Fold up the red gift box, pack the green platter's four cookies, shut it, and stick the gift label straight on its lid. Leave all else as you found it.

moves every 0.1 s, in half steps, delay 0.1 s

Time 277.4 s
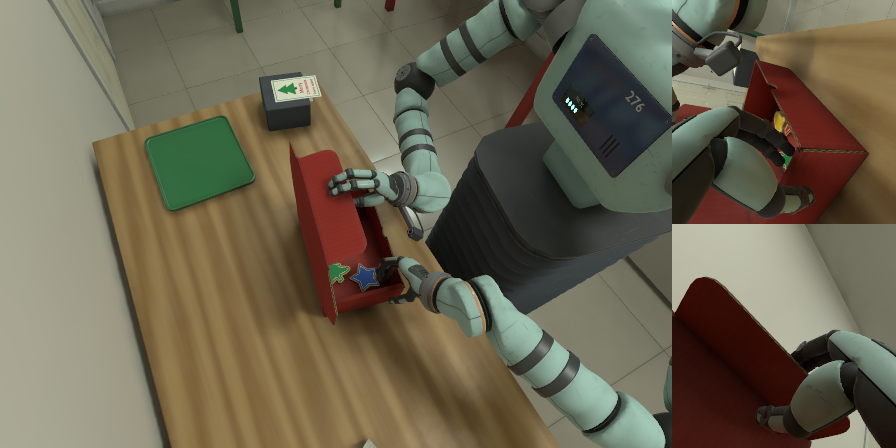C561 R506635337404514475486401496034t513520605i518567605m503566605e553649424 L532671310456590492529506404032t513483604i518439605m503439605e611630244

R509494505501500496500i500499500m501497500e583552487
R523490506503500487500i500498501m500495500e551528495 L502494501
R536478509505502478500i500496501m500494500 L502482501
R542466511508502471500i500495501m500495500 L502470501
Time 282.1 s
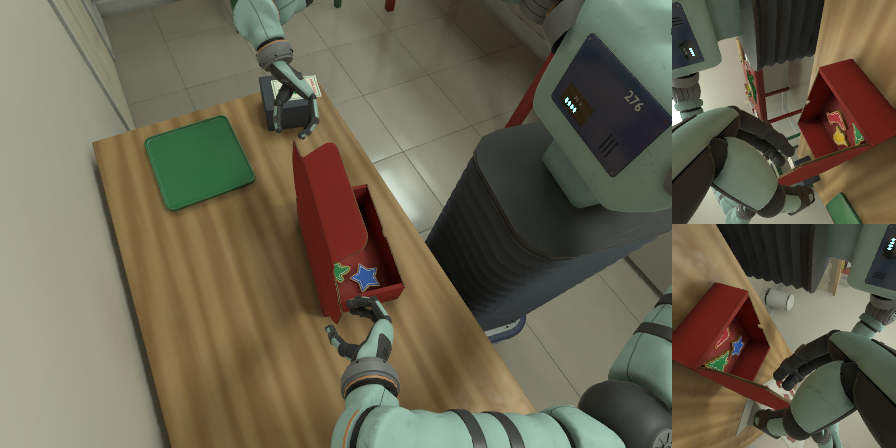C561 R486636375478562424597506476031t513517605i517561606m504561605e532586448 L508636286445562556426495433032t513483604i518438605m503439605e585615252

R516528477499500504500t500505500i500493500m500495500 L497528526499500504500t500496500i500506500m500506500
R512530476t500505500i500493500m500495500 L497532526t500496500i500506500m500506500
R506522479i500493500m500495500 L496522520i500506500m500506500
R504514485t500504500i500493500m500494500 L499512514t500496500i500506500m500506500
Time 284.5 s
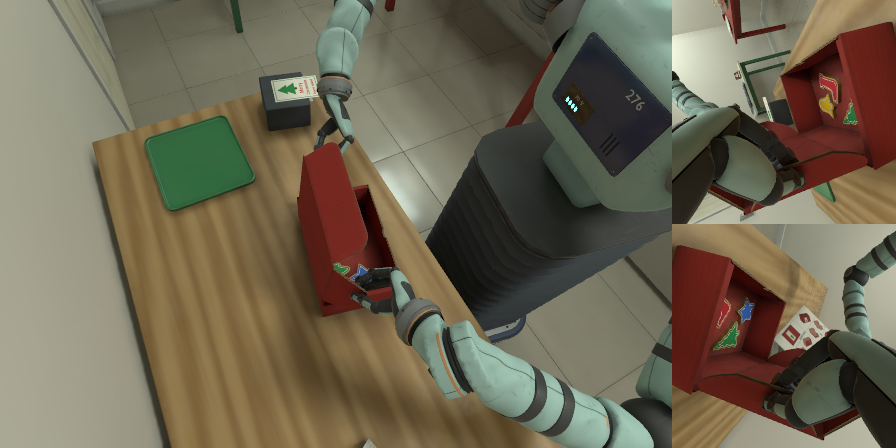C561 R499646365438559448567504425000t513532604i518541605m504543604e540585462 L515646301421559516477495403000t513469603i517460604m507458604e607634248

R521496465494552501500e479476462 L501498540505448504500
R516496464496550499500e474488453 L497498539506450502500
R511500468497546497500e472498449 L495498535504456501500
R507498472497540500500m500494497e473504447 L492498529504460501500
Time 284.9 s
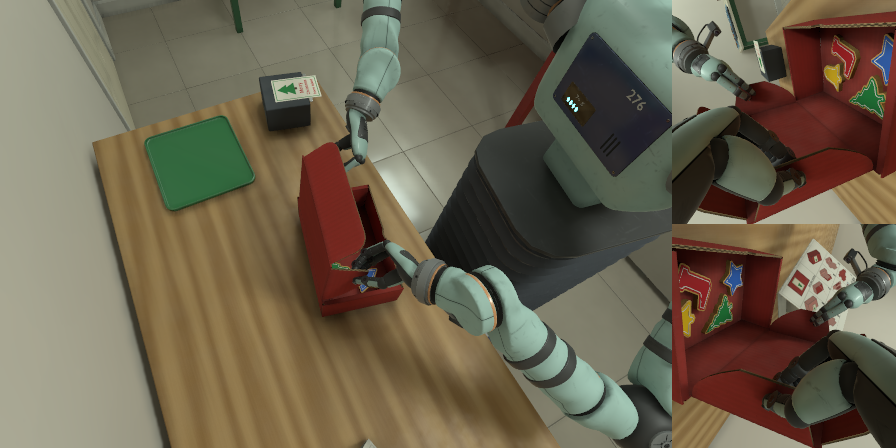C561 R503646359423558473533500406000t514532603i518541605m504542604e536580455 L515646308420558487515499401000t514469603i517459604m506459604e610641253

R503496477499530502500 L492496522503468503500
R503498484500520500500 L495498516502478501500
R503496490500510500500 L497498510500488500500
Li498518489m498508494
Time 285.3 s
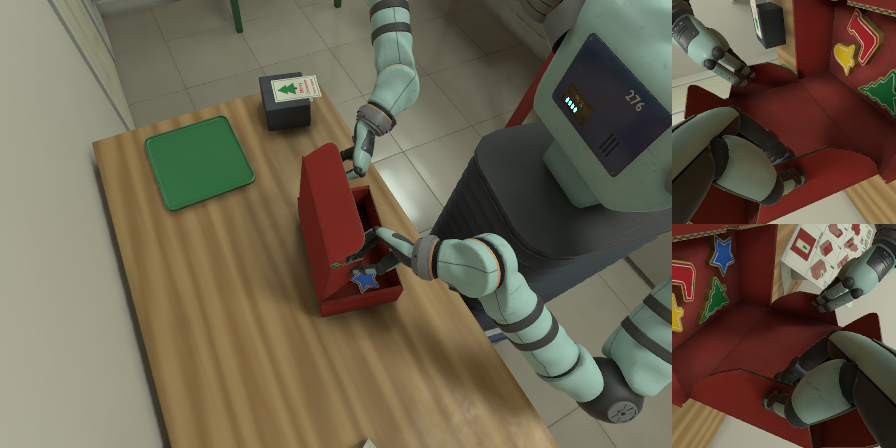C561 R503645356419558489513499401000t514532603i518542605m504542604e532580447 L513645311423558472535501407000t514468603i517459604m506459604e607650264

hold
R503498497500500500500 L502498501
Lt503474486m500505497
hold
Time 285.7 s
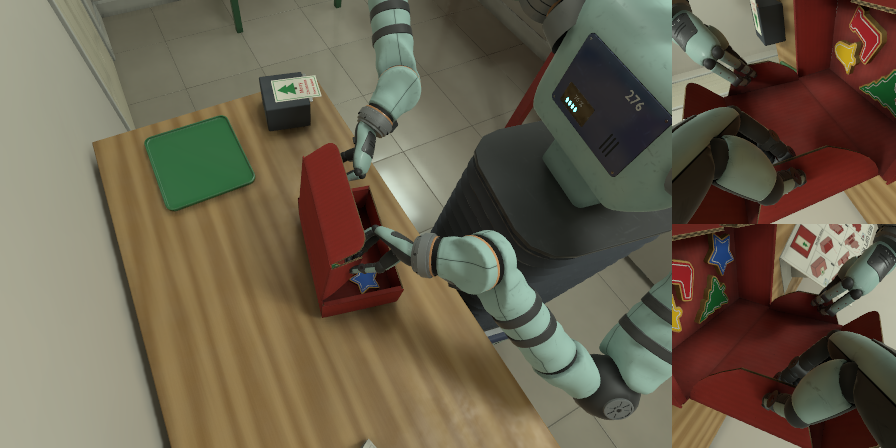C561 R503645355419558489512499401000t515533603i518542605m504542604e531581446 L513645311424558471536501407000t514468603i518458604m503459603e607650265

Rt502523488i498481490m500496497 Lt502478490i498515492m501503498
Rt500509497i499493497m500498499 Lt500492497i499506497m500502499
Rt500499500i500501500m500501500 Lt500501500i500500499m500500499
Rt500499500i500501500m500501500 Lt500502500i500499500m500499500
Rt500499500i500502500m500502500 Lt500502500i500499500m500498500
Rt500499500i500502500m500503500 Lt500501500i500498500m499498500
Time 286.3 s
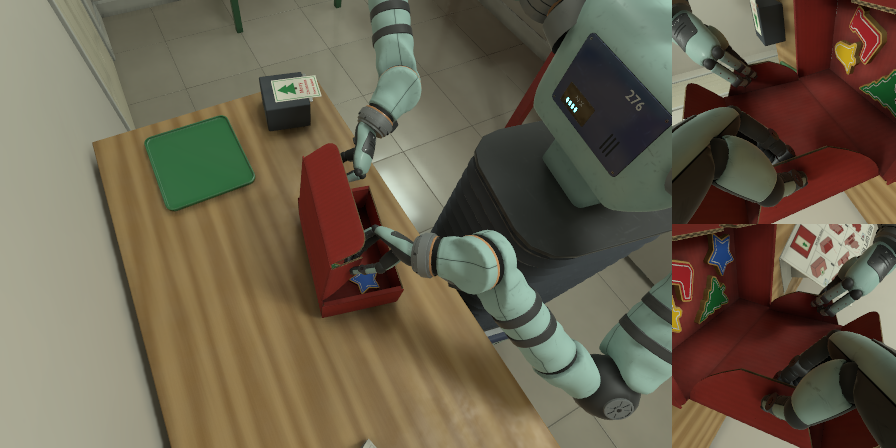C561 R503645355419558489512499401000t514530604i518544606m504543604e531581446 L513645312424558471536501407001t515471603i518457604m504458603e606650265

Rt500496500i500506500m500507501 Lt500504500i500494500m499494500
Rt499489500i500513500m500512501 Lt499511500i500486501m500486501
Rt499482500i500518500m500516501 Lt499518500i500482501m500483501
Rt499476499i500520500m500519501 Lt499523500i500480501m500482502
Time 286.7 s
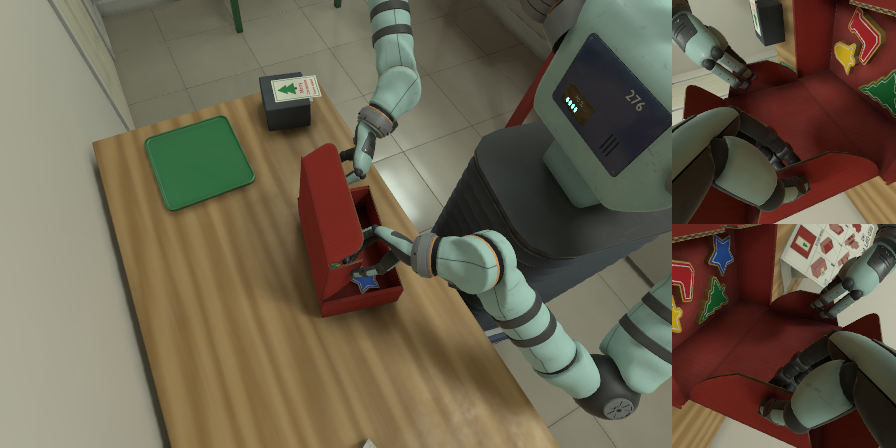C561 R503645355419558489513499401012t514524604i518549606m504549605e531581446 L513646312424558471536501407012t514477604i518451605m503451604e606650265

Rt500473497i500519499m499519500 Lt500527498i500480500m500480501
Rt500477497i500514500m499515500 Lt500522497m500485501
Rt501484497 Lt500515497
Rt500501501 Lt501504499
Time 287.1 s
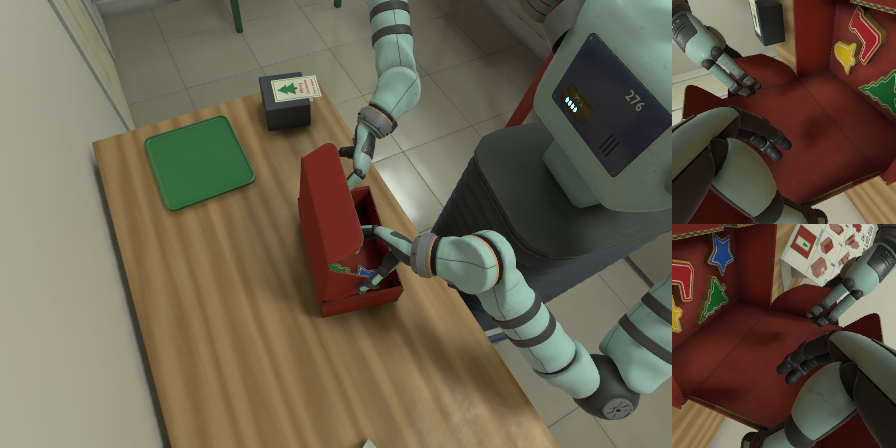C561 R503646355419558489513499401064t513495603i518572605m504571605e531581446 L513646312424558471536501407065t513506603i518427606m503428606e606650265

Rt500509503 Lt501492502
Rt500511503 Lt501489503
R502496501t500510502 L503496500500502500500t500488502
R502496510500488500500t500508501 L508498491500512500500t499491501
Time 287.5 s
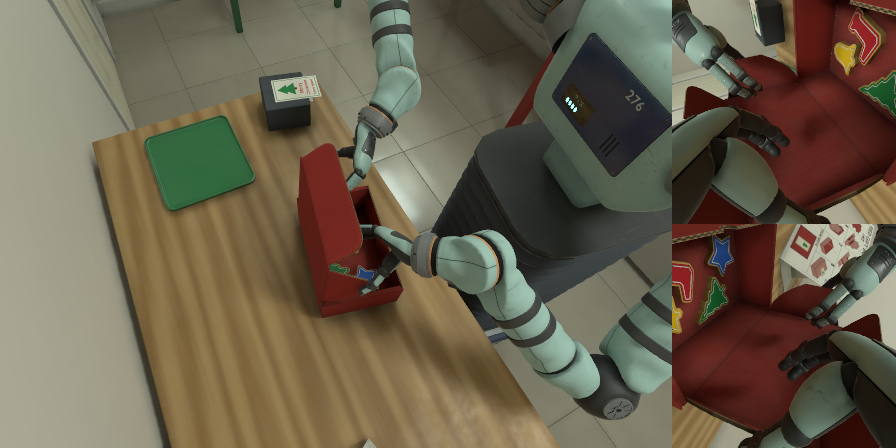C561 R503645355419558489513499401067t513496604i518575606m503575605e531581446 L513646312424558471536501407068t513506603i518425605m503425606e606650265

R504498521502476501500t500506500 L512498482497524500500t499492501
R503496528502470501500t500504500 L516496477497530500500
R503494531502468501500t500500499 L519494474498532499500t500500501
R504490534502466501500t500497500 L518490471497532497500t500503500
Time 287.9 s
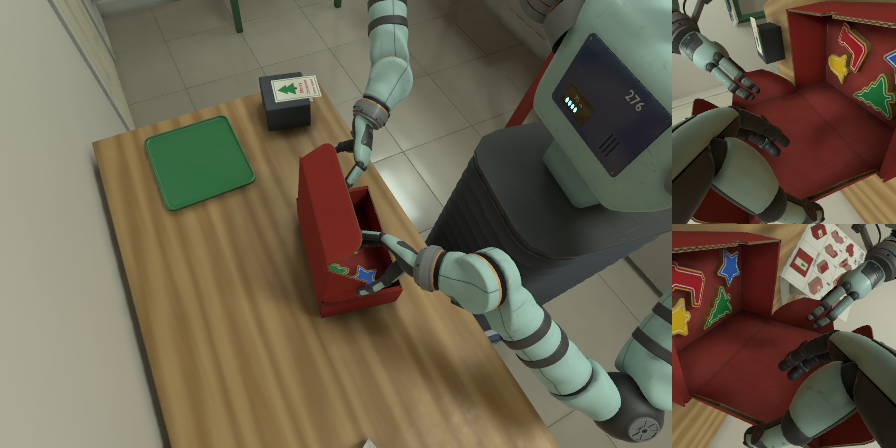C561 R503645358422558478527500404059t513504605i518575606m503575605e534579452 L515646309420557482522499402058t513496605i518425605m503425606e609645256

R502486535503466500500t500498500 L518486468497532500500t500502500
R504480539503470500500t499500500 L522480466498532499500t500500499
R508474545503472500500t500501500 L529474464500528497500
R511464547503480493500t500501500 L531462466502520491500
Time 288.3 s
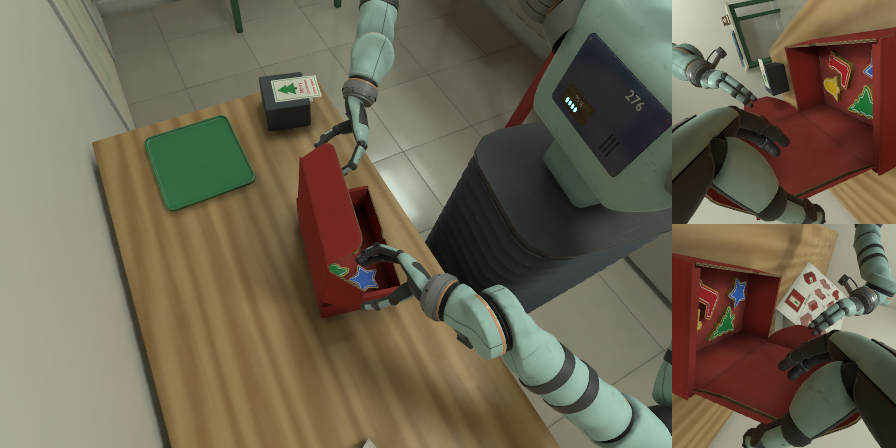C561 R504643366429558460550502413061t513502604i518575606m503575605e541578463 L519643302419558500498497400060t513498605i518425605m503425606e613633245

R508456545502492481500 L526454465507510482500
R494456526503508464500 L507456472514492467500
R478462505505522450500 L485464483519478454500
R467466496505530443500 L470468486522472448500
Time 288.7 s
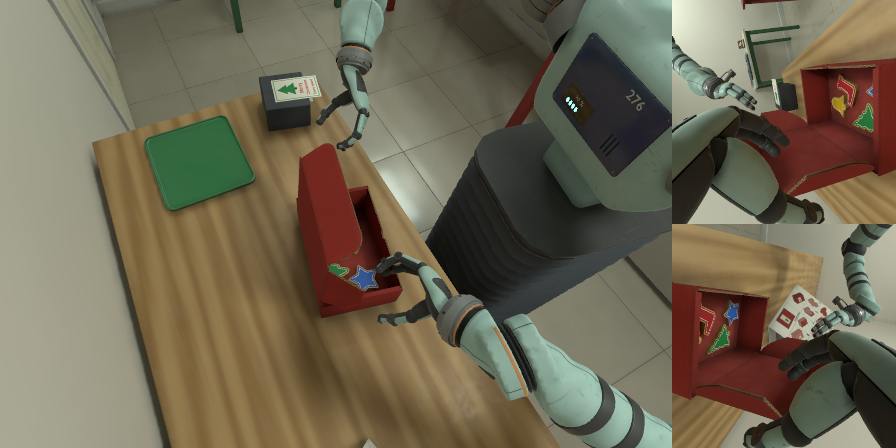C561 R505635374440568457555496417060t513502604i518575606m503575605e547570468 L524635296427568509492504400059t513497604i518425605m503425606e614622238

R465470495507532441500 L467470486521470445500
R468472495507530441500e482462449 L470470489521468445500
R471474495506530445500 L472474493522470448500
R473482489506528448500 L472482500519472451500
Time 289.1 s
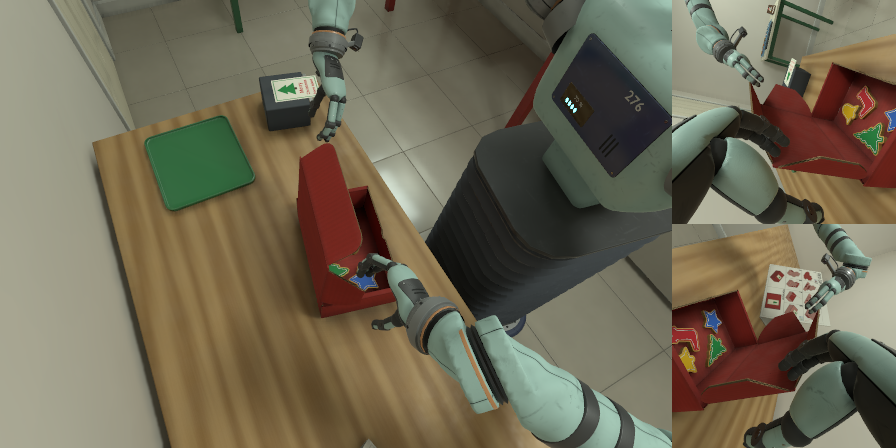C561 R498630374469591472529481406060t513502604i518575606m503575605e544559457 L517630292459591509519519404060t513497604i518425605m503425606e603610238

R475492480505526450500 L471492507517472454500
R477504474505526453500 L467504512517474457500
R478510470505526455500 L466510516518476458500
R480512468505524455500 L466510519518476458500
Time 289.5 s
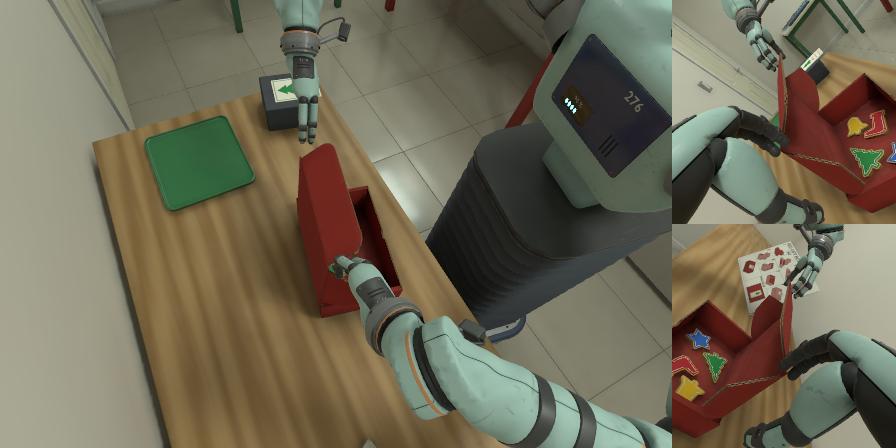C561 R493629370501598479501479402060t513502604i518575606m503575605e538557444 L511629293491598518546520413060t513497604i518425605m503425606e592604243

R480512468505524455500e469534444 L466510519516474459500
R481510472504522460500 L471510517515476463500
R488510477502520466500 L477508515512482469500
R496506486501512480500e486526476 L490504510508488481500
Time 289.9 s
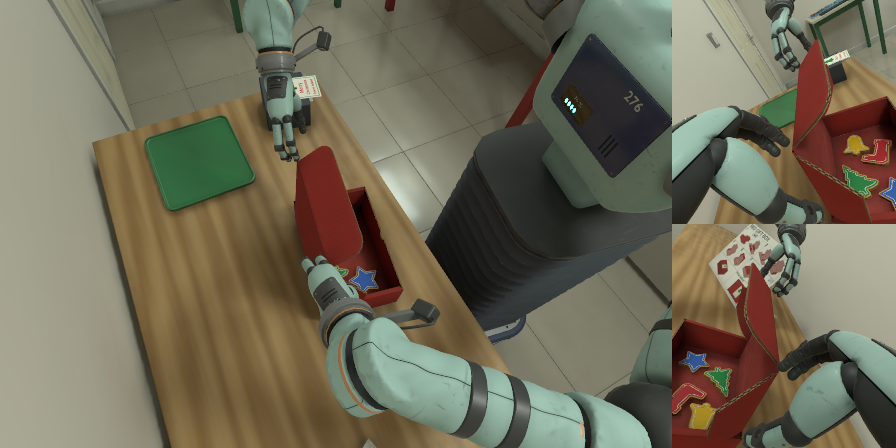C561 R489631363530593481478487403060t513502604i518574606m503575605e532562432 L504632298517593532566513426060t513497604i518425605m503425606e582603251

Re494516495 L497500503
hold
hold
R502496501 L504496501
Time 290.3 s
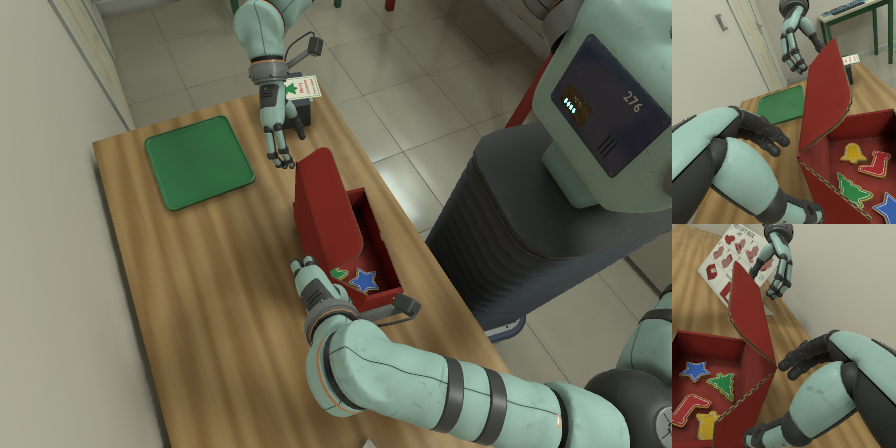C561 R488633361538590479472490405060t513502604i518575606m503575605e531565430 L502633299523590536571510430060t513497604i518425605m503425606e579603253

hold
R498502493 L500502500
R493510477503498500500 L500510497500498500500
R495518468503496500500 L500516500500496500500
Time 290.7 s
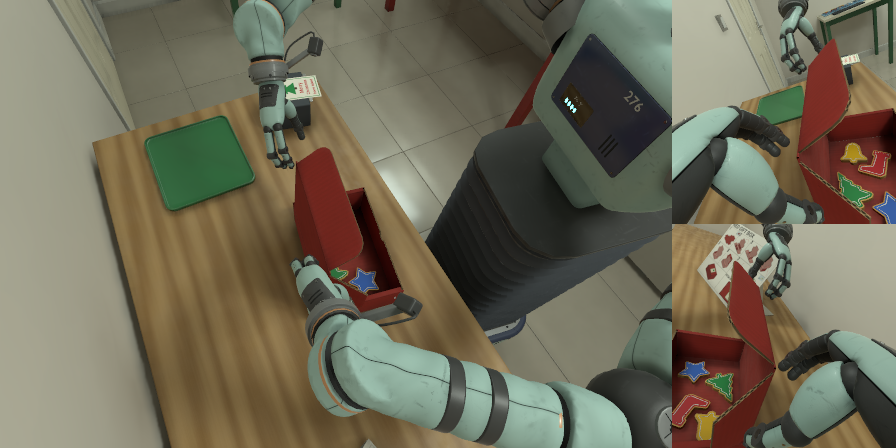C561 R487633361537590479472490405060t513502604i518575606m503575605e530565429 L502633299523591536571510430060t513497604i518425605m503425606e579603253

R506522474 L504520508
R514518483 L507518516
R513514490 L506514518
R519512495496502502500 L513510519500500503500
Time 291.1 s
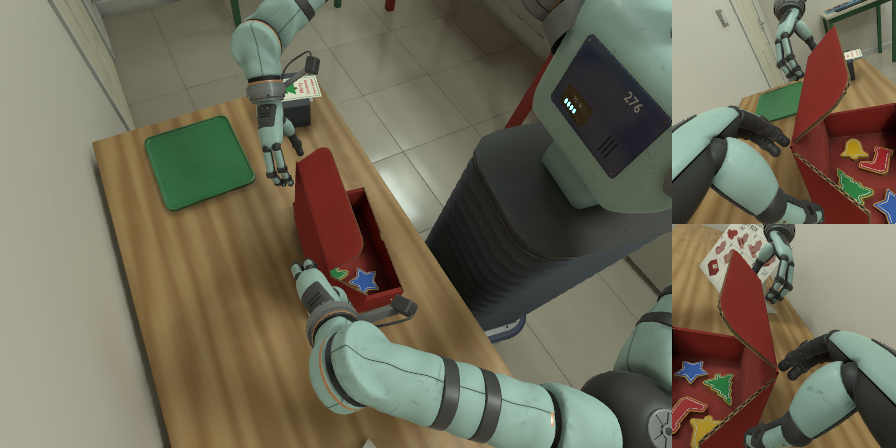C561 R487637355538591481474491404060t513502604i518575606m503575605e529569424 L502638300522590536572510431060t513497604i518425605m503425606e580605253

R536508501491502505500 L530508520505498509500
R543504501487506507500 L538504520508494512500
R537500499488512506500 L532504518507488511500
R528500497491516505500 L523502516507484511500
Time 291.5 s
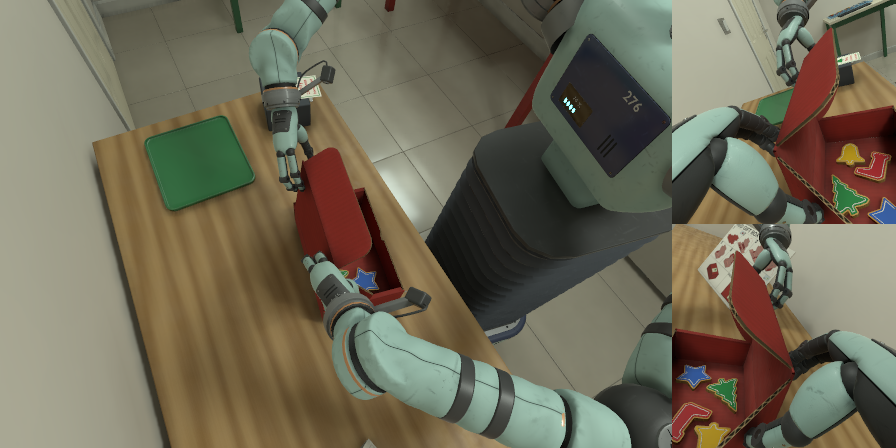C561 R493640354535590475471485405060t512502604i517575606m503575605e530569430 L507640304517590539573516433060t512498604i518425605m503425606e585609249

R523502493491516505500 L515502517505486509500
R519504492493512505500t501502500 L512502517504490508500t501499501
R516504493493508505500 L510504516502492507500t501498501
R518504494494504508500 L513504513502496510500e513506493
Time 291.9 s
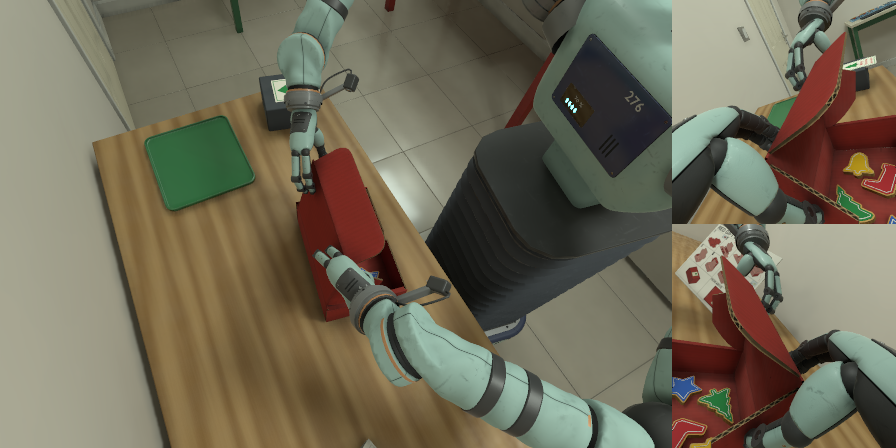C561 R498641352528590466462477410061t512502604i517575606m503575605e531569438 L510641308506590544578523441061t512499604i518425605m503425606e592612245

R523506500491498514500 L521506512500502516500
R532510505489494520500 L530512511498506522500
R536516509490492525500t501502501 L535518511499508527500t501497500
R536522509490490528500 L537522512496510530500
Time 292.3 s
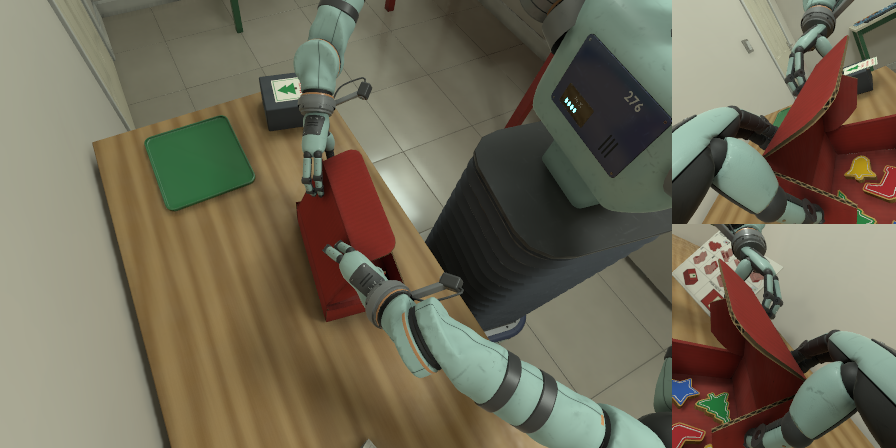C561 R502643352519590460465468412061t512502604i517576606m503575605e532574444 L514643310496590543574532441060t512498605i518425605m503425606e597614243

R536526509489488530500 L534524512493512531500t501497500
R532524508490488528500i501501500 L531524510495512529500
R525522507493490525500t500507500i501497500m500498500 L525522507495510525500
R519516505495494516500i500496500 L517516504495506516500
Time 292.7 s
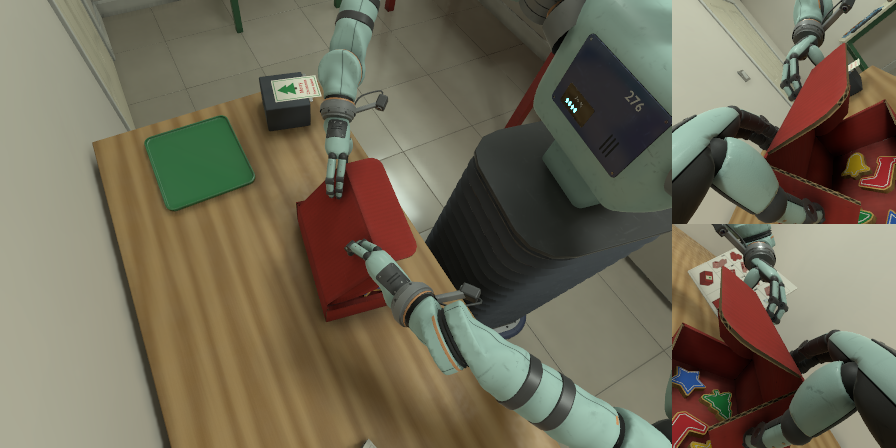C561 R509648354502589455481456412061t513502605i517576606m503575605e535586454 L521648312479589541560545434060t513497605i518424605m503425606e605622242

R510508503497496507500 L510508503497502507500
Ri500495500m500498500
R501498498500500500500t500505500m500498499
Rt500505500m500498499
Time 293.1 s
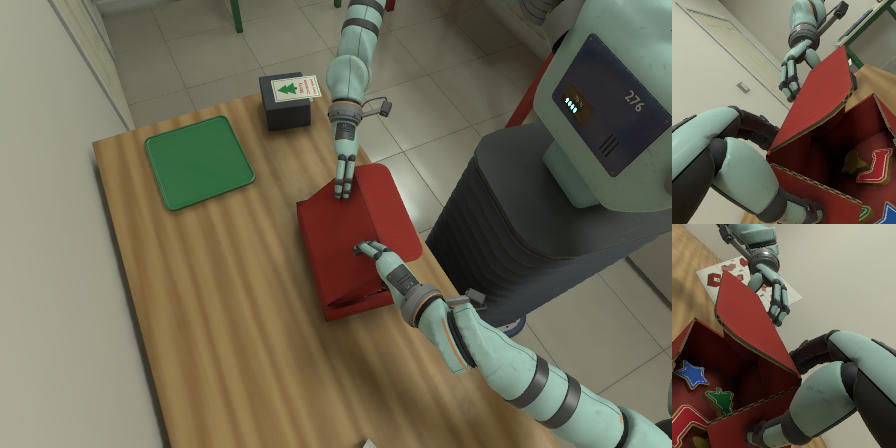C561 R511651355497588452487452413057t513505605i517576605m503573605e536591457 L523651313473588539555548432060t513497605i518424605m503425606e609625242

Rt500506500i501495500m500498500 Lt500497500
Rt500504500
Rt500503500i501497500 L500496500t500500501i500499501m501497500
Rt500502500 L493488492t500507500i500492500m501491499
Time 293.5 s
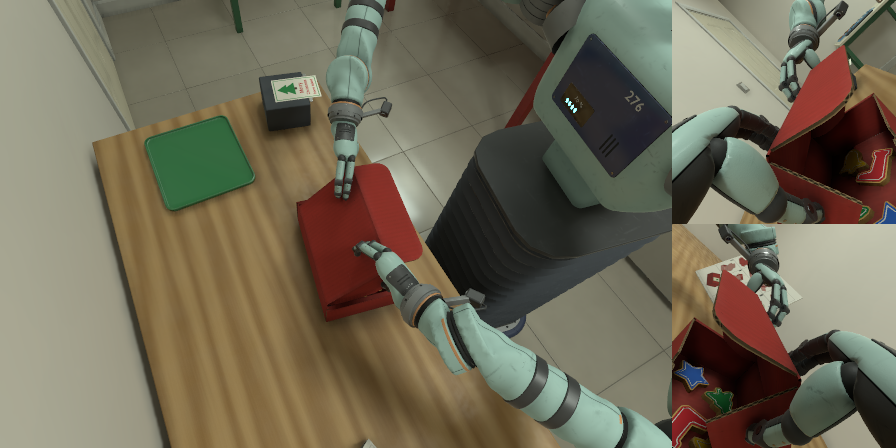C561 R511651354497588452487452413054t513506605i518575605m503571605e536591457 L523651313473588539555548432060t513497604i518424605m503425606e608625242

Rt500501500i500498500m500501500 L488476483t500513499i500487499m500487500
L485456477501496498500i500490499
Rt500501500 L482436478501490496500m500494500
Rt500501500i500498500 L482424481501484493500t500502500
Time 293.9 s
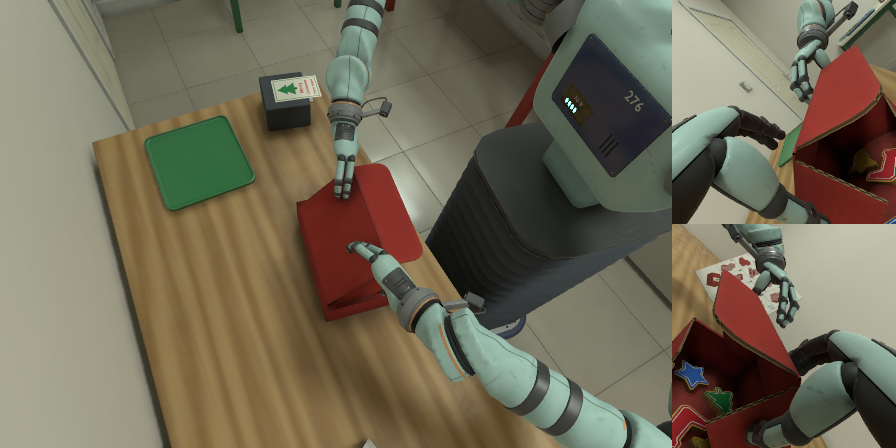C561 R511651354497588452486452413056t513505605i518575605m503571605e536591457 L520646309473588540556548432080t513508604i518412605m503413606e607622241

L488422490500478487500
Rt500501500 L504448521499466482500
L526476554500452474500
L537490571503446471500
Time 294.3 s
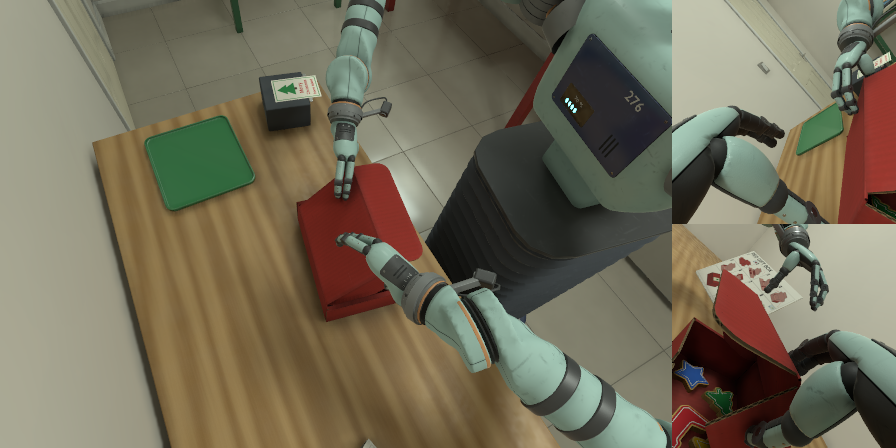C561 R511651354497588452487452413057t513504605i517575605m503571605e536591457 L517632308475591535572541444080t513510603i518411604m504411605e604608237

L538496574504442473500
L535500575503440474500
L530504574503444474500
Rm500501500 L518512564502456478500
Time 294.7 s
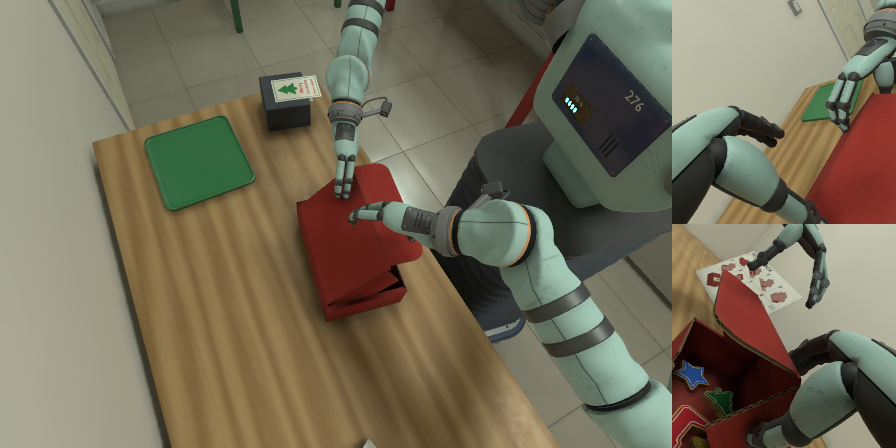C561 R511651354497588452487452413057t512504604i517575605m503571605e536591457 L524632322481594528593526475080t513510603i518411604m504411605e592608244

L506518553500468484500
L502520545499478489500
L499520536501484493500
L501512521501490496500
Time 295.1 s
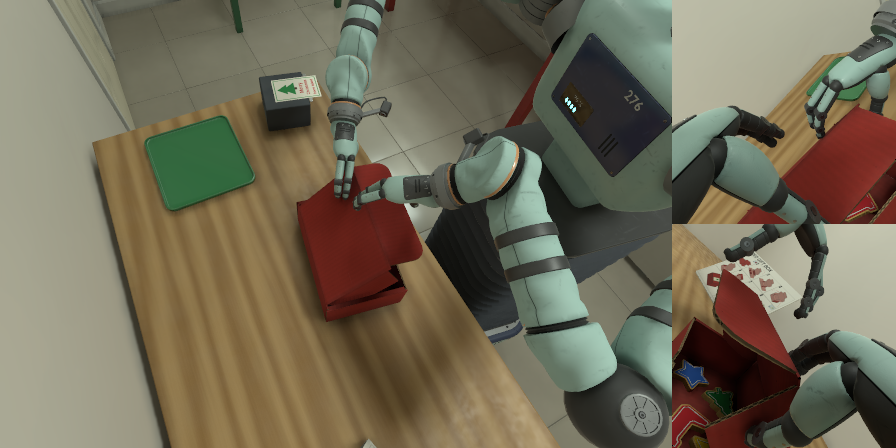C561 R511651355497588452487452413057t512504604i517575605m503572605e536591457 L527636336487596523599512506080t513510603i518411604m504411605e578609257

L502502507
hold
hold
hold
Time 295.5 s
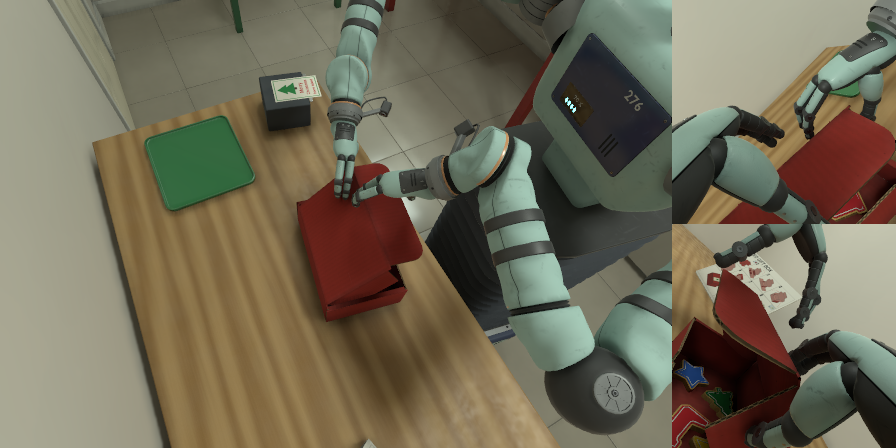C561 R511651355497588452487452413057t512504604i517575605m503572605e536591457 L527638339488597523599510511080t513510603i518411604m504411605e575610260

hold
L502510501
L500522503500498500500
L500524503
R500496500502500501500 L500520503
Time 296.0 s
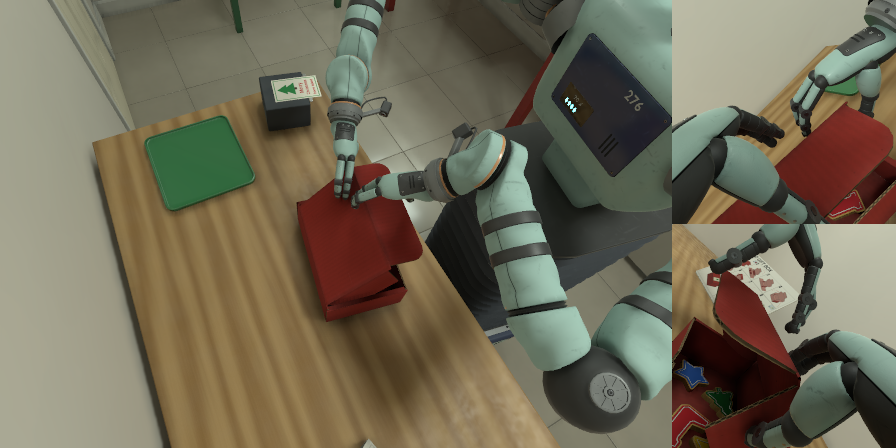C561 R511651355497588452487452413057t512504604i517575605m503572605e536591457 L527641340488597523599509511080t513510603i518411604m504411605e575612261

R478492505505496507500 L499514504500506500500
R454488506513492513500 L498508506498512499500
R436494497527486527500t500498500i500501500m500503500
R427508482538480541500t500498500
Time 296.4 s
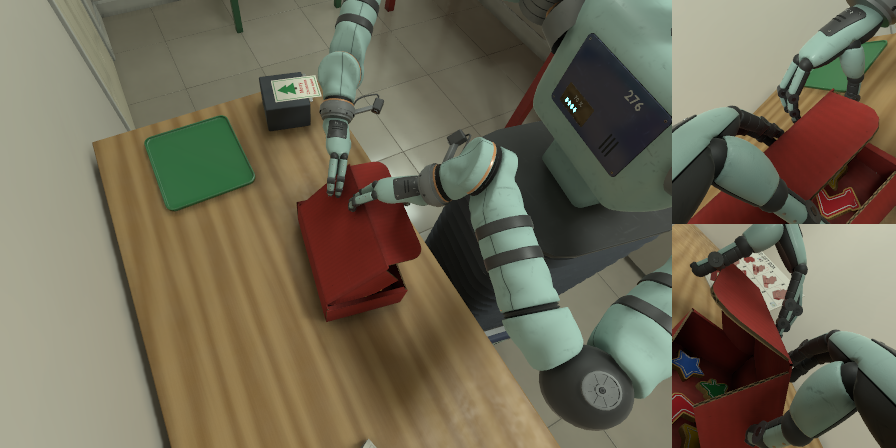C561 R506650356494590456491456411055t513505605i518574605m503572605e535587454 L526644341490597523599509507080t513510603i518411604m504411605e576614261

R442516473534482535500m500503500 Li500501500m500501500
R474510481516492518500
R497500495505498507500 Lt499498500
L503498503
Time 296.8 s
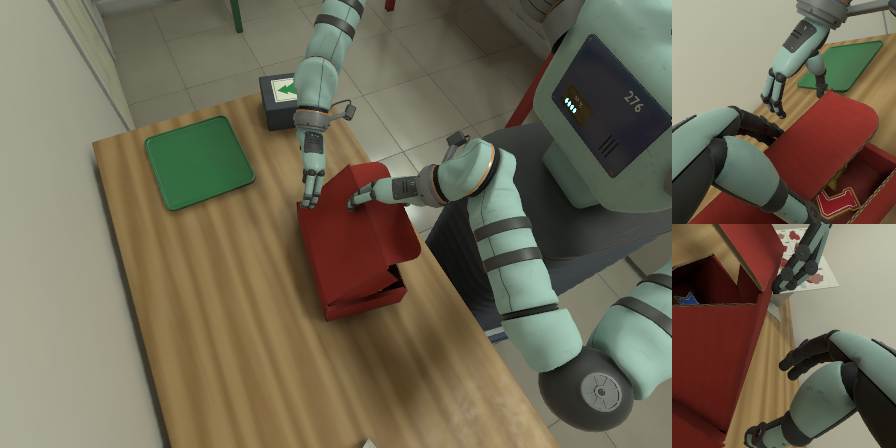C561 R493653352478594474510475404060t512503605i518576605m503575605e530577439 L526644341490597523599509506080t514511603i518411604m504411605e576614261

Lt499497501
Lm500502500
R500498497 Li500502501
R478534467514492514500
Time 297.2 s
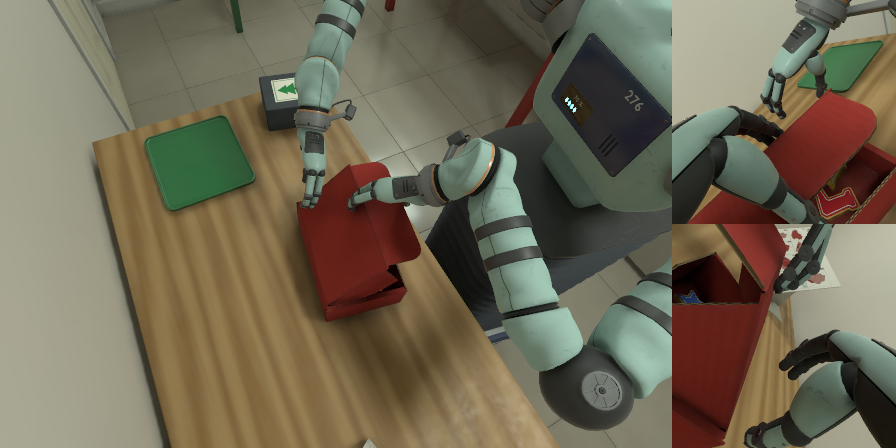C561 R493653352477594474510476404060t512503605i518576605m503576605e530577439 L526644341490597523599509506080t513510603i518411604m503410605e576614261

R449584423532482534500 Lt500498500m500502501
R454590417530484532500 L503500497501500498500
R485566442516492518500 L503500497t500499499
R507536475 Lt499500499i500503500
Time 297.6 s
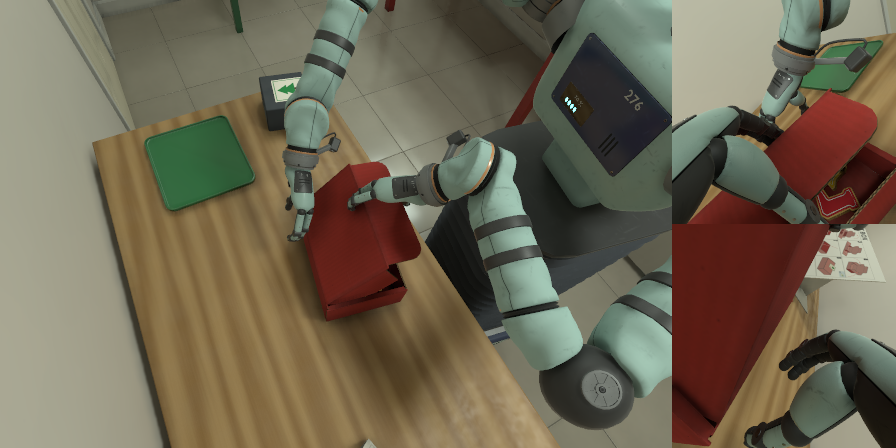C561 R486664342466593485521492403060t512503605i518576605m503576605e526583417 L526644341490597523599509506080t513510603i518411604m503411605e576614261

R517516498 Lt499500499
R518506507 L501500506499508504500t498501499m499503500
R512500504 L497502507500518510500t499501500i500505502
R507498501 L499510504502516517500i500506502m500503501
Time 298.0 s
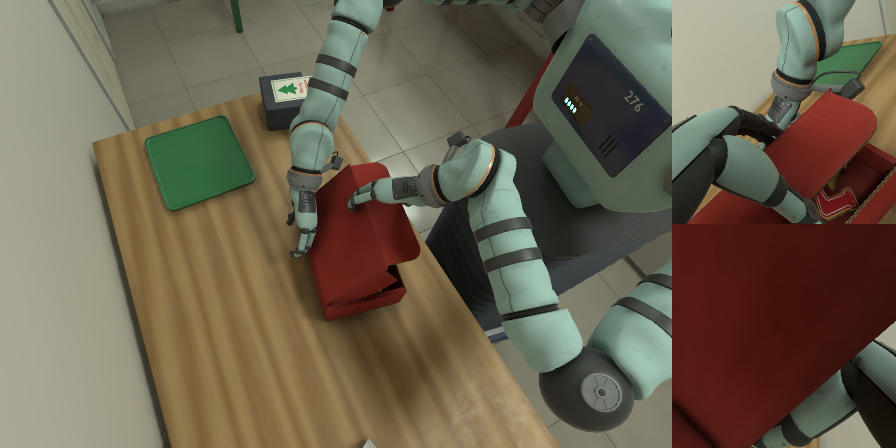C561 R487672338461591488523497403060t512503605i518576605m503576605e526586414 L526645341490597523599509506080t513513600i518411604m503410605e576615261

R506498499 L506518499507506523500i500508502m501503501
L508522496509502528500i500508502
R504496501 L505524497510502529500t498498501i500508502m501501500
L503526497511504527500t497498501i500508502
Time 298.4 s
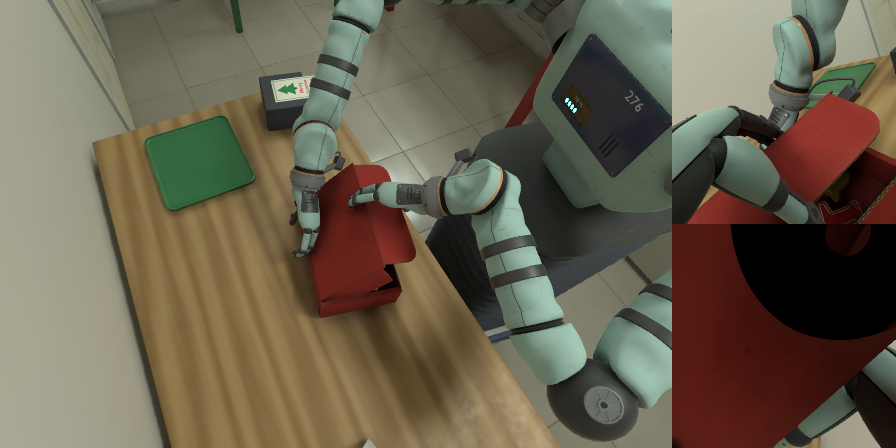C561 R488672338461591488523497403060t512503605i517576605m503576605e526586414 L526648342475593528596527498080t514516600i518415605m503413606e582623258

R504498501i501500501 L500526497508506525500i500509502m500499500
L498524499501510524500m500498500
L496520502495514525500t496497501i499509502
L493516505491516524500e509498492
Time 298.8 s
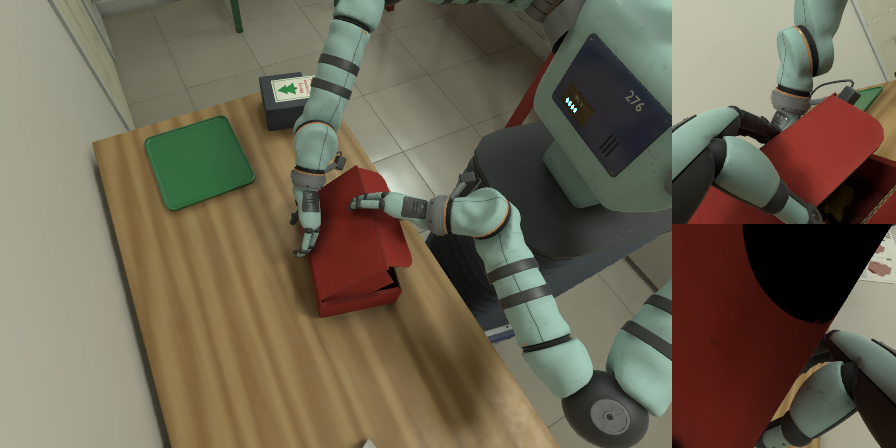C561 R488672338461591488523497403060t512503605i517576606m503576605e526586414 L525652341459585534589545496080t513517600i518418606m504413606e591631256

L493510505488516518500e498490493
Ri502499500 L495506503491510511500e495492496
Lt496496501i500505501
L499500502497502500500
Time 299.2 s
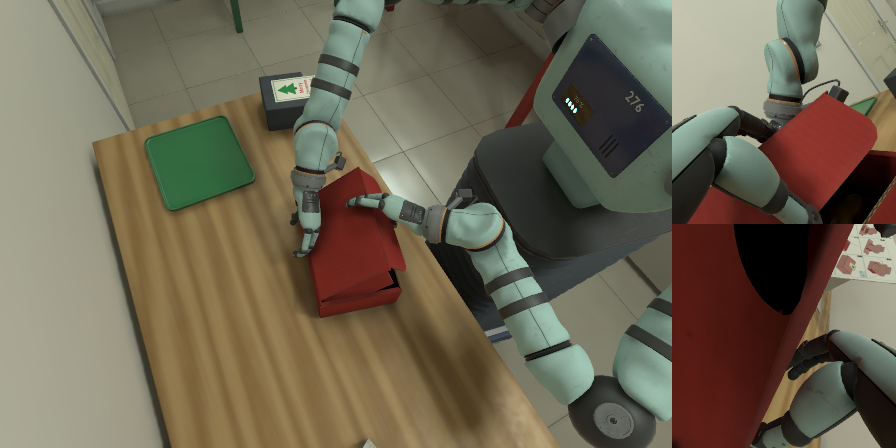C561 R488672338461591488523497403060t512503605i517576606m503576605e526586414 L524655342450580533581557484080t513518599i517419606m504412606e592631255

Li501504500
R503498503 Lt497495502i501504501
Ri502499499 L495500503499508504500t500493504i501498500m500505500
L491500505497518510500i501496499m500511499
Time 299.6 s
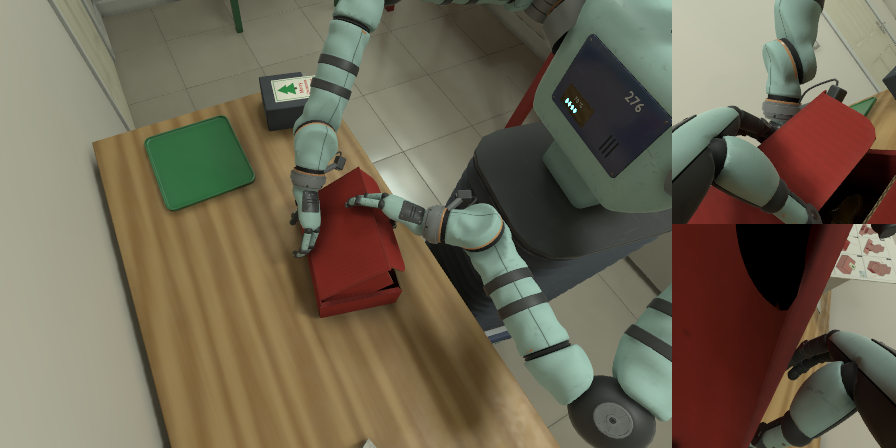C561 R488672338461591488522497403060t512503605i518576606m503576605e526586414 L524655342450580532581557483080t512517599i517419606m504412606e592631255

L490500502495516516500
L494502501496508517500t500489504i501504501m500499500
Ri501501500 L498504499496502517500t499476505i500512502m500500501
L500504497497498516500t499464504i500521502m500504501
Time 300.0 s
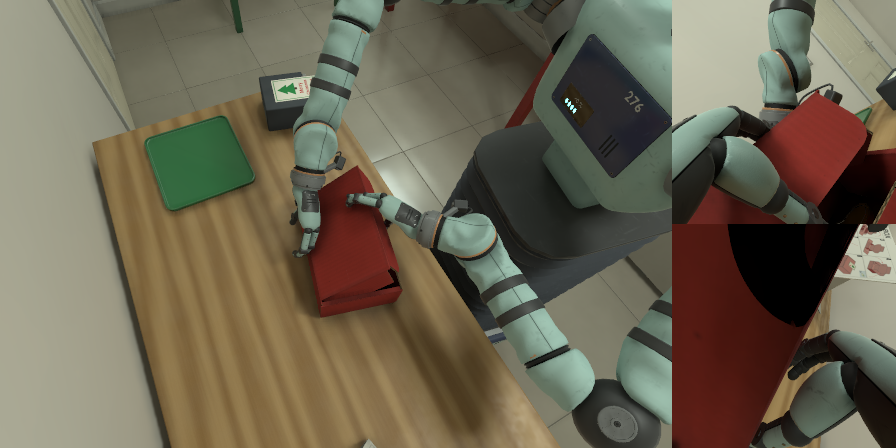C561 R488672338461591488523497403059t512503605i518574605m503576605e526586414 L522655343445576535572564475080t514513602i517416606m504421605e593631254

Ri500501501 L500504497499498514500t498464502i500523501m500508500
Ri500501501 L501504496498498512500t498466500i500523499m500509499
L503504497494502508500t498476498i500518497m500507499
L503504500488506506500t499484496i499517495m500506499
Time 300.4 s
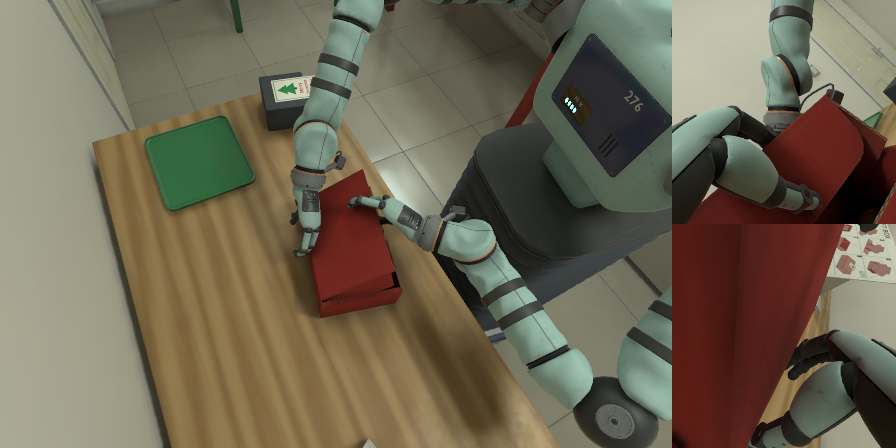C561 R488672338461591488523497403060t512503605i518577605m503576605e526586414 L521656342437570533566571474043t514485607i518432609m504426606e597635255

L503504505480510502500t500478490i499525492m500519497
Ri500499500 L504504511472514500500t500480492i500525493m500523497
L503504513469514500500t499489496i500518496m500517499e456448498
L504504511472510500500t499497499i500509499m500506501
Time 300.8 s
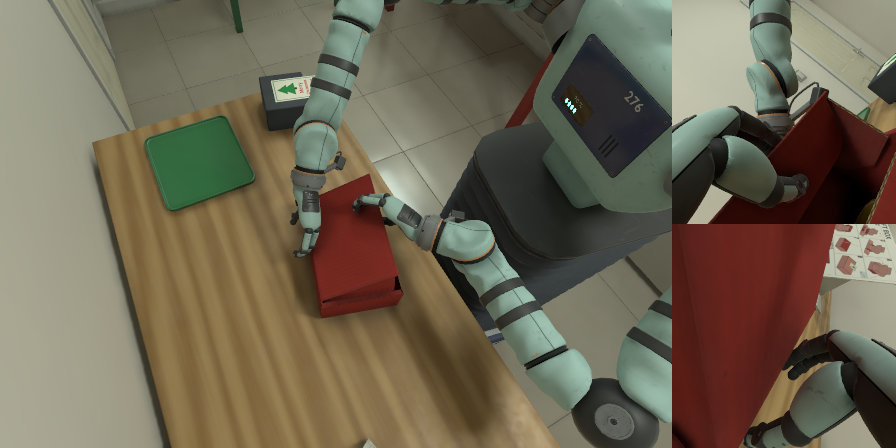C561 R488672338461591488523497403060t512503605i518576606m503576605e526586414 L522658343438573527562568460014t514471603i517443605m504443603e593631254

L507506511473506499500t499500500i500503500m500499502
L510510510475502495500t500501500m500497501
L508510512475496495500t499500500i501503500
L507508511475494495500t497499499i501504499m500498500
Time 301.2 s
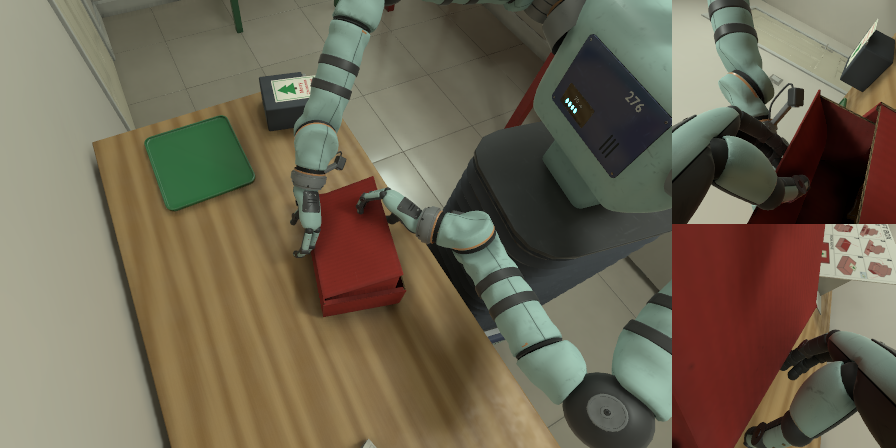C561 R488672338461591488523497403060t512503605i518576606m503576605e526586414 L523659344439577516560558445015t515475604i517444606m504449605e586624255

L508508509480494496500t497498499
L507506508481494498500t497498500
L505504507i501506499
L503502503494500498500
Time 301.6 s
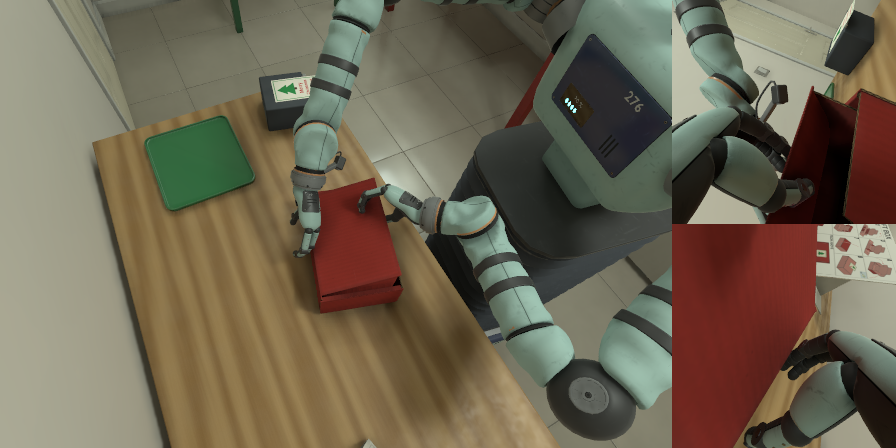C561 R488672338461591488523497403060t512503605i518576606m503576605e526586414 L524661345439579501563549440022t516479605i517441606m504447605e582624259

hold
Lt496496499m500499501
Li501506499
L503498503498500496500t498498500i500503500m500499500
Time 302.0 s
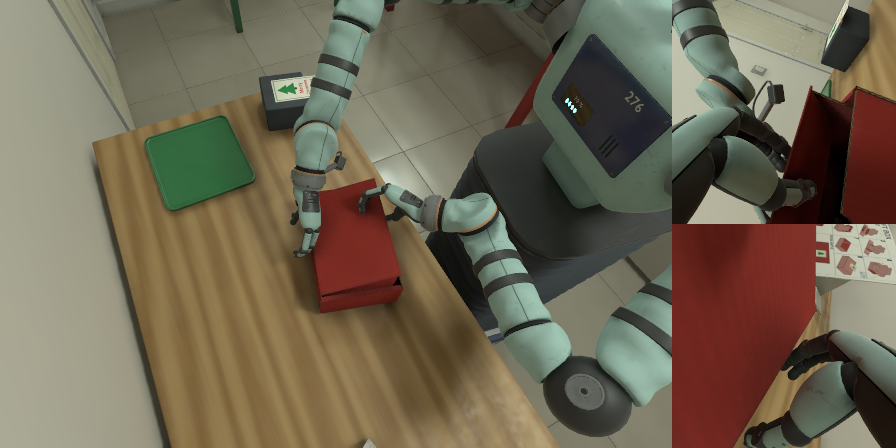C561 R488672338461591488523497403060t512503605i518576606m503576605e526586414 L524661345439579499563548439024t517481605i517441606m504446605e582624260

L503496500499498494500t500500501i500499500m500501499
L504496498503494490500t500501500m500500499
L506498499507490485500t499501500i500498500m500498500e493492502
L507498501510488478500t498501499i500499500m500497500
